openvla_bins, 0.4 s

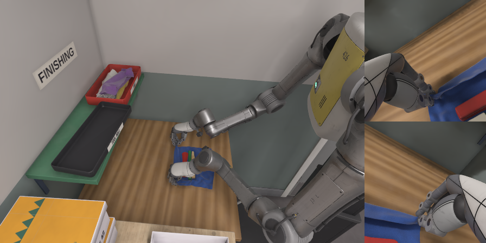R -29 118 1131, -17 78 60, -96 -28 9, 0, tips 18 49 132, 27 59 136, 6 54 133, -12 52 131. L -27 266 973, -14 69 71, 99 13 6, 0, tips 17 -44 135, 27 -54 136, 6 -56 136, -12 -51 132. Base. Camera 885, 4 -75 -66

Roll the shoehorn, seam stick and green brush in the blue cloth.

124 130 131 124 126 127 0 128 128 128 128 128 128 128 128 128 128 128 128 121 131 132 127 126 128 0 128 128 128 128 128 128 128 128 128 128 128 128 128 128 128
